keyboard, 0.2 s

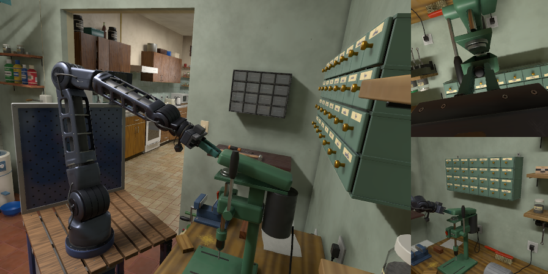R 59 240 805, 85 44 -30, 34 0 94, 21. Camera 1601, 2 23 97, 100 -9 0

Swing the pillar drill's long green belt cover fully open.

> d13 r34 s4 i2 j6 x21
